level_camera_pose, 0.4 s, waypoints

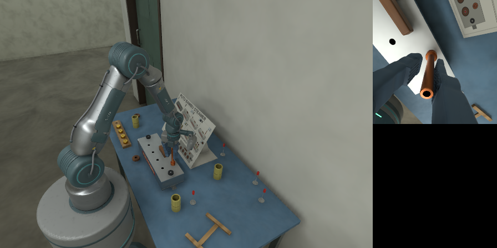R -56 867 883, 0 100 0, 95 0 -31, 23. Base. Camera 1009, 1 60 80, 100 -1 0
R486717471500600500595500469023 B500500500

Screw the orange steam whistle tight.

R486717473500600500585500553023
